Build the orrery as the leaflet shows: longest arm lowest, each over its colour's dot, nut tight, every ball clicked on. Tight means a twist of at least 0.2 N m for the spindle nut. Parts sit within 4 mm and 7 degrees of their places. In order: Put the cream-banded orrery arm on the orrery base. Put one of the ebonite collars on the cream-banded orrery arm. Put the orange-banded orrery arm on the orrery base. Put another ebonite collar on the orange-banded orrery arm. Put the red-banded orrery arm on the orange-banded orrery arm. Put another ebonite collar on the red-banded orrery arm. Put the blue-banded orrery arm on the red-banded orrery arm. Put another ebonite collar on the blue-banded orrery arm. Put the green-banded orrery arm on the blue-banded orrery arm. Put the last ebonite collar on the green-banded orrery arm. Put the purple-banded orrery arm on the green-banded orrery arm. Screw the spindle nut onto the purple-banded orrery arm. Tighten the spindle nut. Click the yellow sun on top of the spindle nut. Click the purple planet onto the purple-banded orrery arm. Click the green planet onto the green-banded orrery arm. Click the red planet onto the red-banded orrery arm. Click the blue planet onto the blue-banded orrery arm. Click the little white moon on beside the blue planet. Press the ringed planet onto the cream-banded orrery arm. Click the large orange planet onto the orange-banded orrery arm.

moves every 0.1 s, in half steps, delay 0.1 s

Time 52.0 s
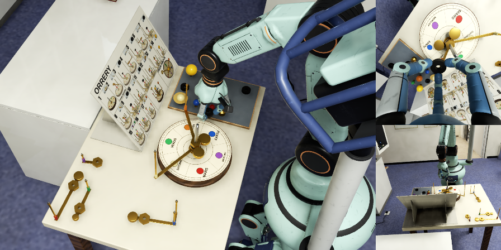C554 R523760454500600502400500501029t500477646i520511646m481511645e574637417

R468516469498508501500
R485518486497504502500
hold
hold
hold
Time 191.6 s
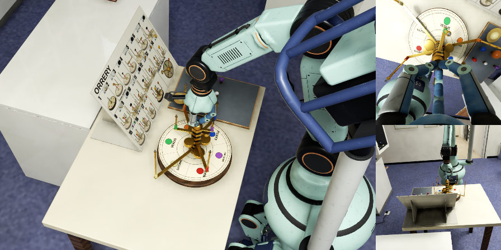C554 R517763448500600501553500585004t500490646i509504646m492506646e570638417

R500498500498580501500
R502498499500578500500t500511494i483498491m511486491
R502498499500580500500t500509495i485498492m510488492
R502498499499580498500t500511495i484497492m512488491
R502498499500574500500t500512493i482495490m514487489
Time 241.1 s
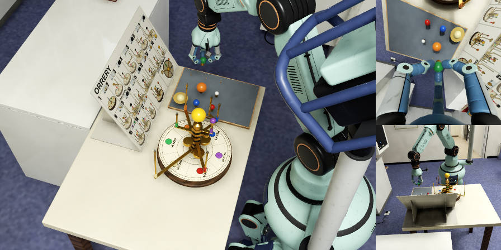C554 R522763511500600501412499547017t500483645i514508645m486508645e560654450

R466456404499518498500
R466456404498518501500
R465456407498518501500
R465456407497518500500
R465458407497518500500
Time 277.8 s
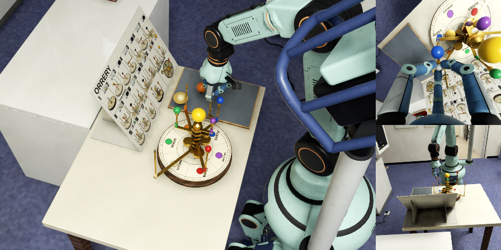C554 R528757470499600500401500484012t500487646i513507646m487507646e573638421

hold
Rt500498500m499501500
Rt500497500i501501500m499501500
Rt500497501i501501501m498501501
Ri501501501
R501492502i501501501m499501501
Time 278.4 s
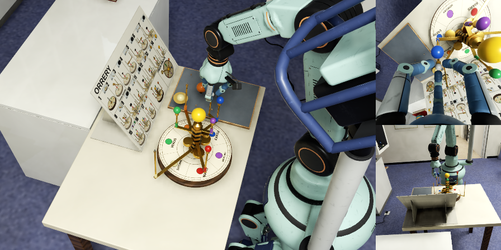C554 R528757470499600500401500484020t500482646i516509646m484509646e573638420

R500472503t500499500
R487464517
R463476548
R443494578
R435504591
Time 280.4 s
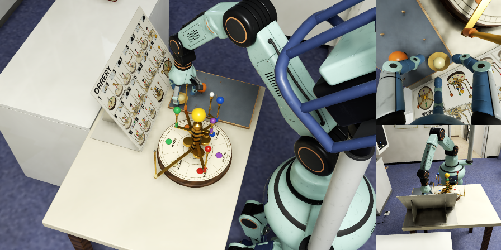C554 R505798503500600500401500484063t500461646i534520647m466519647e543671457

hold
hold
R500512500
R500526500
R498534501
R500534500
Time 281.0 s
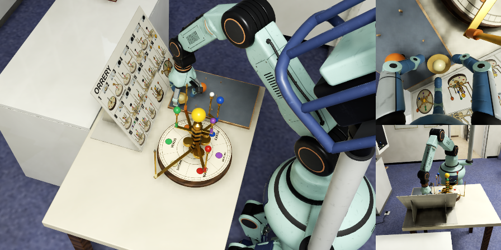C554 R505801503500600500401500484063t500461646i534520647m466519647e542673458

R500524500
R500512500
hold
hold
Rt500504500i497498500m504498500
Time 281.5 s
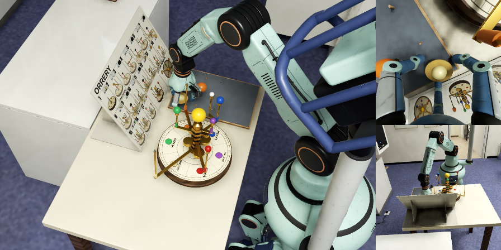C554 R505807503500600500401500484063t500461646i534520647m466519647e540677460

Ri495497499m505497499
Ri497498500m503499500
Rt500503499i495497499m505498499
Rt500500501i500500501m501500500
Rt500503499i496498499m504497499
Rt500504500i498499500m502499500
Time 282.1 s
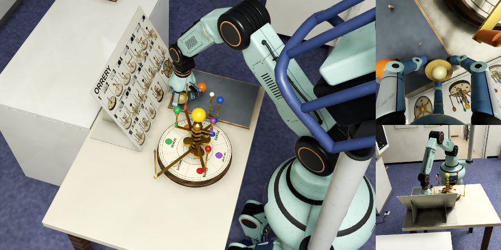C554 R505807503500600500401500484052t500465647i529517647m471517646e540677460

Rt500503499i496498499m503498499
Rt500502501i499500501m500500501
Rt500502500i497498500m503498500
Rt500499500i501500500m499500500
Rt500499500i501500500m499500500
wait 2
R500490500t500501500
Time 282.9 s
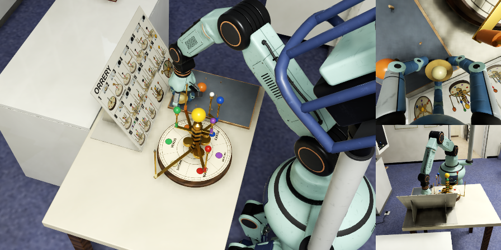C554 R505807503500600500401500484046t500468646i527515646m473515646e540677460

R500478500
R500464500
R500458500
R500454500
R500454500
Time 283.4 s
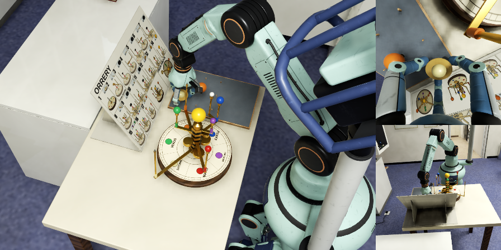C554 R505800503500600500401500484046t500469646i527515646m473515646e542672458

R500454500
R500454500
R500454500
R500456500
R500454500
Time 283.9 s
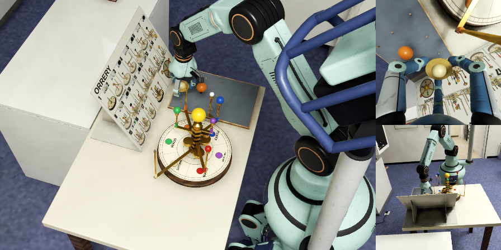C554 R505787503500600500401500484046t500469646i527515646m473515646e546665453

R500454500
R500454500
R500456500
R499456498
R499456496
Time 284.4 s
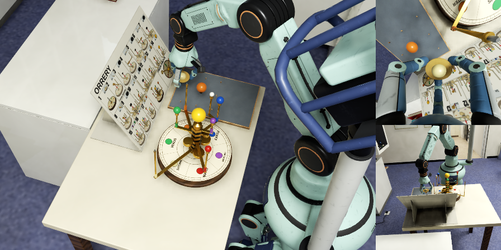C554 R505775503500600500401500484046t500469646i527515646m473515646e550660449

R498454494
R497456492
R495458486
R494458477
R490452455
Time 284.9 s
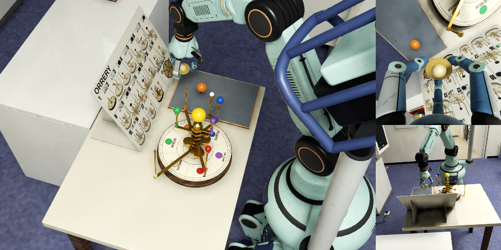C554 R504763501500600500401500484046t500469646i527515646m473515646e553654444

R484448433
R476456409
R474468398
R472476392
R474478391
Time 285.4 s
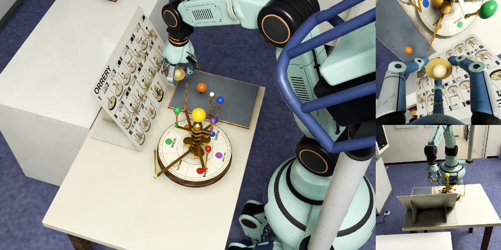C554 R499751481500600501401500484046t500469646i527515646m473515646e558646431

R475478393
R473478394
R472480392
R471480391
R472480392
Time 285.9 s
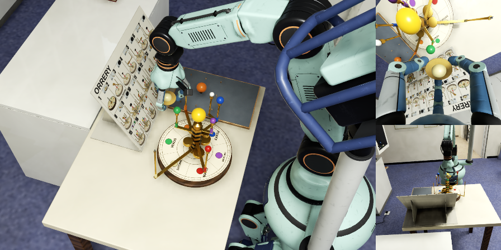C554 R492745452500600501401500484046t500469646i527515646m473515646e562641419

R473484394
R474500398
R476520409
R484538440
R493546473
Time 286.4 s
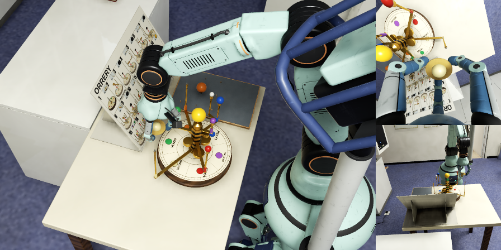C554 R485744424500600501401500484046t500469646i527515646m473515646e562640412

R498530494
hold
R500500500
hold
hold
hold
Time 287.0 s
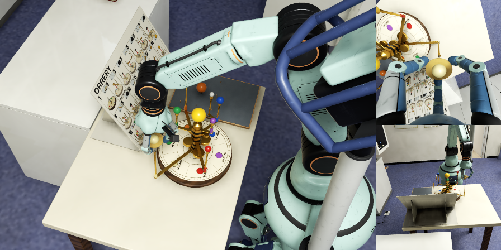C554 R484750420500600500401500484046t500469646i527515646m473515646e559642412

R502504499
R500508497
R500510497
R500510497
R503510498
R503510498
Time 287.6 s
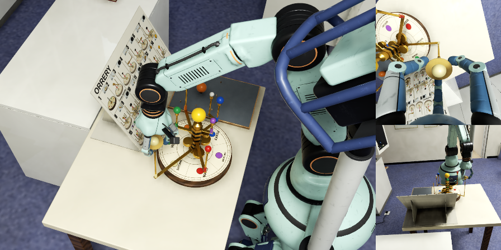C554 R485752420500600500401500484046t500469646i527515646m473515646e558642412

R500510497
R500510497
R502510499
R500510500
R500512500
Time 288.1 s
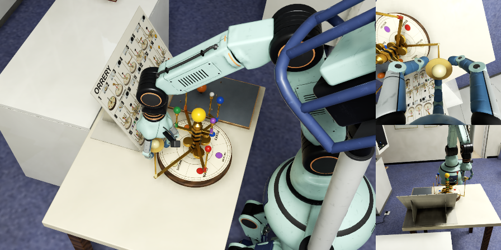C554 R485755419500600500401500484046t500469646i527515646m473515646e557643412

R500510500
R500506500
hold
hold
R500502500t500498500i501501500m499501500
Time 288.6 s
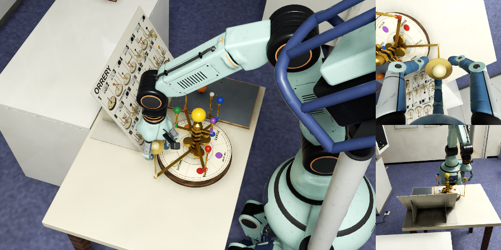C554 R485757419500600500401500484046t500469646i527515646m473515646e556643412

R500512500t500491500i507504500m493505500
R500524500
R500536500m495503500
R500546500
R500548500i501501500
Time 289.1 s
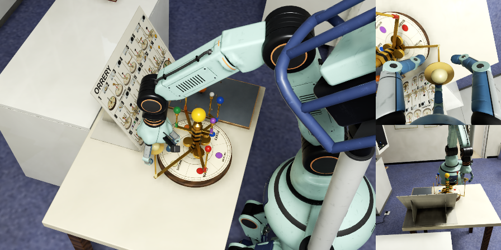C554 R485762419500600500401500484061t500461646i533519647m467519646e553644412

R501548502
R501540502
R498532501
R500526500
R500522500
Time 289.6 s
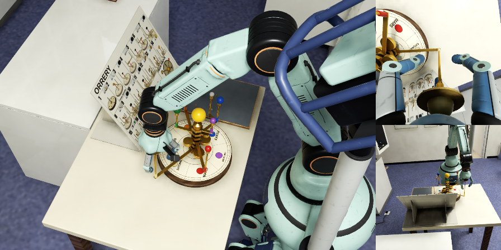C554 R485773419500600500401500484062t500460646i534520647m466520646e546649413

R500518500
R500516500
R500518500502500499500
R500514500
R502500499
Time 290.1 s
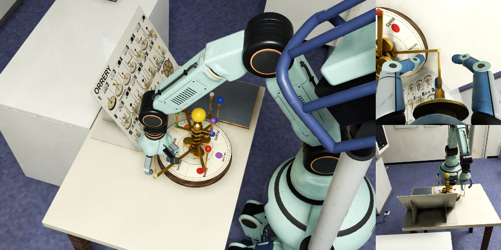C554 R485776419499600501401499484062t500460646i534520647m466520646e545650414

R502488499
R500488500
hold
hold
hold
